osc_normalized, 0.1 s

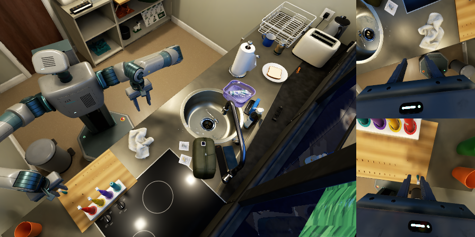R 595 -248 1015, 0 0 -100, 25 -97 0, 32. L 407 310 1118, 9 1 -100, 8 -100 0, 60. Base. Camera 996 142 2065, -39 27 -88, 51 86 4

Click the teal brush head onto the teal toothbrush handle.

[-0.002, -0.012, 0.002, 0.000, 0.000, 0.000, 0.50, -0.001, -0.003, 0.001, 0.000, 0.000, 0.000, 0.07, 0.000, 0.000, 0.000]
